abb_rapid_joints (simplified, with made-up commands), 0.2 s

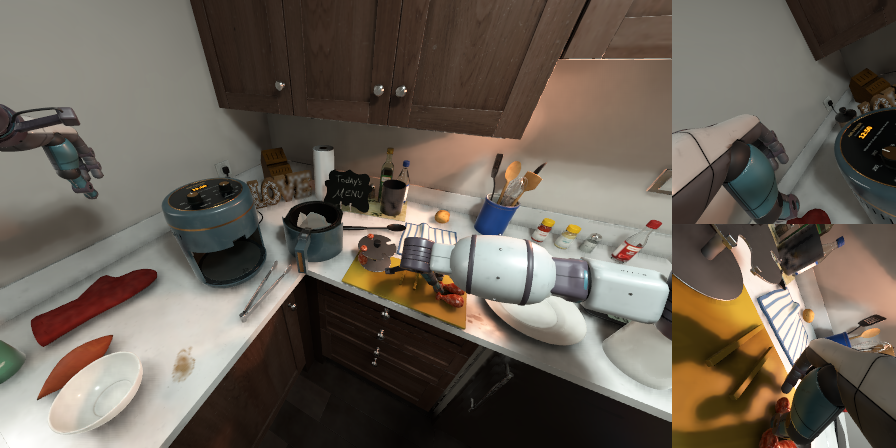R joints 81 52 -94 109 29 -99 71, 638 -351 940, -19 -51 -84, 94 -35 0, 19, tips 21 30 153, 23 86 155, 8 54 93. L joints 15 108 4 120 62 -66 72, 599 549 1330, 21 13 -97, -82 -51 -25, 49, tips 22 -23 153, 30 -93 154, 6 -93 154. Torso joints 551. Base. Head 0 36. Camera 140 0 1546, 81 0 -59, 0 -100 0
T_ROB_R: MoveAbsJ [81.5,51.9,-93.9,109.5,29.2,-99.4,71.1], v10, fine, tool0;
T_ROB_R: g_MoveTo 19.4;
T_ROB_R: Set_thumb [21.3,30.2,153.1];
T_ROB_R: Set_index [22.8,85.8,154.7];
T_ROB_R: Set_middle [8.4,54.2,93.3];
T_ROB_L: MoveAbsJ [15.5,108.2,3.8,119.6,61.5,-66.4,72.4], v10, fine, tool0;
T_ROB_L: g_MoveTo 49.4;
T_ROB_L: Set_thumb [21.5,-23.2,152.9];
T_ROB_L: Set_index [29.7,-93.1,154.2];
T_ROB_L: Set_middle [6.0,-92.9,154.5];
Set_torso [550.8];
Set_base [0.0,0.0,0.0];
Set_head [0.0,36.0];

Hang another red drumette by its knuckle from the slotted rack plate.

T_ROB_R: g_MoveTo 12.3;
T_ROB_R: Set_thumb [21.3,35.2,153.1];
T_ROB_R: Set_index [22.8,80.9,154.7];
T_ROB_R: Set_middle [8.4,53.6,92.8];
T_ROB_L: MoveAbsJ [15.5,108.2,3.7,119.7,61.5,-66.4,72.4], v10, fine, tool0;
T_ROB_L: g_MoveTo 49.1;
T_ROB_L: Set_thumb [21.7,-23.1,152.9];
T_ROB_L: Set_index [29.6,-93.1,154.2];
T_ROB_L: Set_middle [6.0,-93.0,155.0];
